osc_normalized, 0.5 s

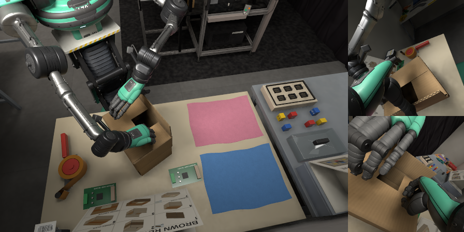R 579 -81 1003, -9 5 -99, -2 100 6, 9, tips 17 40 119, 20 62 123, 4 67 124, -12 67 122, -28 68 109. L 452 -38 1063, 1 1 -100, -1 100 1, 96, tips 16 37 106, 21 -130 107, 4 -130 108, -13 -130 105, -30 -124 85. Base. Camera 906 -169 1711, -41 31 -86, 60 80 0

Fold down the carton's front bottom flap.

[-0.009, 0.002, 0.016, -0.002, -0.002, -0.004, 0.81, 0.000, 0.000, 0.000, 0.000, 0.000, 0.000, 0.000, 0.000, 0.000, 0.000, 0.000, 0.000, 0.000, 0.000, 0.000, 0.004, -0.036, -0.006, 0.000, 0.000, 0.000, -1.00, -0.007, -0.007, 0.005, 0.000, 0.000, 0.000, 0.000, 0.000, 0.000, 0.000, 0.000, 0.000, 0.000, 0.000, 0.000, 0.000, 0.000, 0.000]
